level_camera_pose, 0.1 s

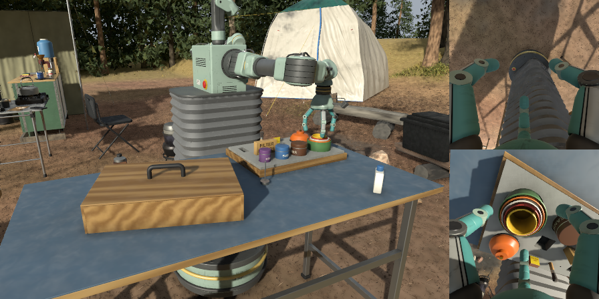R 390 344 1267, 0 100 0, -93 0 -37, 107, tips 0 -61 147, 54 31 147, -53 31 147. L 81 221 2015, 0 100 0, 99 0 11, 85, tips 0 51 147, 44 -26 146, -44 -25 147. Base. Camera 462, -1 32 95, 100 2 0
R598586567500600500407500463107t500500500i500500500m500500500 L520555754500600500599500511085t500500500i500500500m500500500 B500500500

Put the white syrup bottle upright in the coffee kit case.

R601582557500600500407500463082t500515500i490494500m510494500 L520555754500600501599500511086
